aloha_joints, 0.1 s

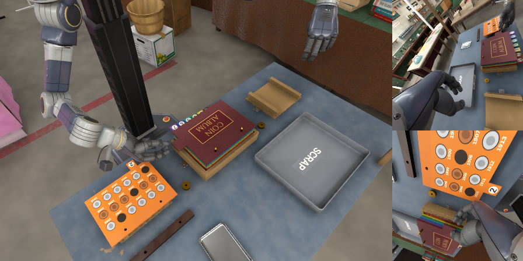R joints 62 35 -58 89 72 -84 119, 522 -176 86, 41 91 -11, -4 -10 -99, 19, tips 15 30 125, 23 64 125, 6 64 126, -10 40 66, -21 39 59. L joints 35 89 -49 35 86 -91 -56, 647 315 263, 0 0 -100, -57 82 0, 19, tips 15 -30 124, 23 -64 126, 6 -64 125, -10 -40 66, -22 -39 60. Torso joints 570. Base. Camera 926 -382 727, -48 40 -79, 66 75 -2
[0.617, 1.555, -0.861, 0.611, 1.509, -1.596, -0.980, 0.20, 0.015, -0.030, 0.124, 0.023, -0.064, 0.126, 0.006, -0.064, 0.125, -0.010, -0.040, 0.066, -0.022, -0.039, 0.060, 1.074, 0.615, -1.020, 1.556, 1.256, -1.461, 2.082, 0.20, 0.015, 0.030, 0.125, 0.023, 0.064, 0.125, 0.006, 0.064, 0.126, -0.010, 0.040, 0.066, -0.021, 0.039, 0.059, 0.570, 0.000, 0.000, 0.000]

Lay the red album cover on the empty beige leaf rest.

[0.617, 1.555, -0.862, 0.610, 1.509, -1.596, -0.980, 0.20, 0.015, -0.030, 0.125, 0.023, -0.064, 0.126, 0.006, -0.064, 0.126, -0.010, -0.040, 0.066, -0.021, -0.039, 0.060, 1.017, 0.603, -1.021, 1.560, 1.229, -1.420, 2.135, 0.19, 0.015, 0.030, 0.124, 0.023, 0.064, 0.125, 0.006, 0.064, 0.126, -0.010, 0.040, 0.066, -0.021, 0.039, 0.059, 0.571, 0.000, 0.000, 0.000]
